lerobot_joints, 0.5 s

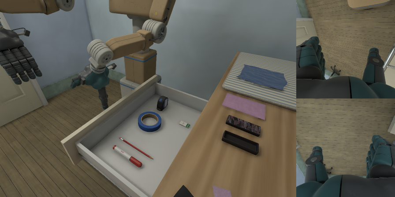R joints 50 12 46 14 -95 -84, 663 -243 206, 0 0 -100, 0 100 0, 156, tips 0 -96 181, 43 93 184, 14 93 184, -14 93 184, -43 93 184. L joints 20 -4 73 -156 89 95, 496 43 90, -2 -46 -89, 3 89 -46, 156, tips 0 96 181, 43 -93 184, 14 -93 184, -14 -93 184, -43 -93 184. Torso joints 690. Camera 866 607 522, -68 -42 -60, -54 84 2
{"right_j1.pos": 50.5, "right_j2.pos": 11.6, "right_j3.pos": 45.9, "right_j4.pos": 13.5, "right_j5.pos": -94.7, "right_j6.pos": -84.4, "right_grip.pos": 100, "right_thumb_x.pos": 0.0, "right_thumb_y.pos": -95.8, "right_thumb_z.pos": 180.6, "right_index_x.pos": 42.7, "right_index_y.pos": 92.8, "right_index_z.pos": 183.7, "right_middle_x.pos": 14.2, "right_middle_y.pos": 92.8, "right_middle_z.pos": 183.7, "right_ring_x.pos": -14.2, "right_ring_y.pos": 92.8, "right_ring_z.pos": 183.7, "right_little_x.pos": -42.7, "right_little_y.pos": 92.8, "right_little_z.pos": 183.7, "left_j1.pos": 19.9, "left_j2.pos": -4.2, "left_j3.pos": 72.9, "left_j4.pos": -156.0, "left_j5.pos": 89.0, "left_j6.pos": 95.0, "left_grip.pos": 100, "left_thumb_x.pos": 0.0, "left_thumb_y.pos": 96.1, "left_thumb_z.pos": 180.8, "left_index_x.pos": 42.7, "left_index_y.pos": -93.4, "left_index_z.pos": 183.7, "left_middle_x.pos": 14.2, "left_middle_y.pos": -93.4, "left_middle_z.pos": 183.7, "left_ring_x.pos": -14.2, "left_ring_y.pos": -93.4, "left_ring_z.pos": 183.7, "left_little_x.pos": -42.7, "left_little_y.pos": -93.4, "left_little_z.pos": 183.7, "t1.pos": 690.2}

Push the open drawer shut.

{"right_j1.pos": 50.5, "right_j2.pos": 11.6, "right_j3.pos": 45.7, "right_j4.pos": 13.5, "right_j5.pos": -94.7, "right_j6.pos": -84.4, "right_grip.pos": 100, "right_thumb_x.pos": 0.0, "right_thumb_y.pos": -95.8, "right_thumb_z.pos": 180.6, "right_index_x.pos": 42.7, "right_index_y.pos": 92.8, "right_index_z.pos": 183.7, "right_middle_x.pos": 14.2, "right_middle_y.pos": 92.8, "right_middle_z.pos": 183.7, "right_ring_x.pos": -14.2, "right_ring_y.pos": 92.8, "right_ring_z.pos": 183.7, "right_little_x.pos": -42.7, "right_little_y.pos": 92.8, "right_little_z.pos": 183.7, "left_j1.pos": 20.1, "left_j2.pos": -4.1, "left_j3.pos": 70.7, "left_j4.pos": -156.3, "left_j5.pos": 87.1, "left_j6.pos": 94.2, "left_grip.pos": 100, "left_thumb_x.pos": 0.0, "left_thumb_y.pos": 96.1, "left_thumb_z.pos": 180.8, "left_index_x.pos": 42.7, "left_index_y.pos": -92.9, "left_index_z.pos": 183.7, "left_middle_x.pos": 14.2, "left_middle_y.pos": -92.9, "left_middle_z.pos": 183.7, "left_ring_x.pos": -14.2, "left_ring_y.pos": -92.9, "left_ring_z.pos": 183.7, "left_little_x.pos": -42.7, "left_little_y.pos": -92.9, "left_little_z.pos": 183.7, "t1.pos": 690.2}
